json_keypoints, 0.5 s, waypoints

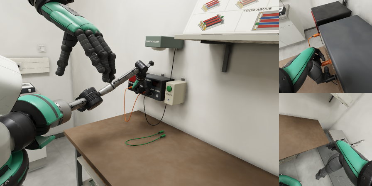R 361 50 463, 0 0 -100, 100 0 0, 96, tips 15 -12 123, 21 106 124, 4 106 125, -13 107 122, -28 104 102. L 364 811 209, 44 21 -88, 78 -58 25, 11, tips 17 -28 106, 17 -66 107, 6 -44 70, -10 -41 61, -22 -40 54. Base. Camera 554 -296 531, -19 94 -27, 98 21 5
{"right": {"points": [361.5, 49.9, 583.2, 303.3, 50.0, 463.3, 419.3, 50.0, 463.1], "thumb": [14.9, -12.0, 123.1], "index": [21.1, 105.6, 124.2], "middle": [3.9, 106.3, 125.3], "ring": [-12.6, 106.7, 121.6], "little": [-28.2, 104.3, 102.2]}, "left": {"points": [311.9, 785.9, 313.8, 376.5, 801.7, 212.7, 352.1, 819.7, 204.8], "thumb": [16.9, -28.4, 106.5], "index": [17.4, -65.9, 107.3], "middle": [6.5, -43.6, 70.0], "ring": [-9.9, -41.1, 61.5], "little": [-22.3, -40.3, 54.3]}, "base": [0.0, 0.0, 0.000]}

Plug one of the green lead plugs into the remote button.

{"right": {"points": [361.4, 50.0, 582.9, 303.3, 50.1, 463.0, 419.3, 50.1, 462.9]}, "left": {"points": [289.3, 747.3, 338.4, 355.7, 763.0, 238.1, 328.3, 783.3, 229.3], "thumb": [16.9, -25.4, 106.5], "index": [17.4, -67.9, 107.3], "middle": [6.5, -43.9, 73.5], "ring": [-9.8, -41.2, 65.1], "little": [-21.4, -38.4, 59.3]}, "base": [0.2, 0.2, 0.000]}
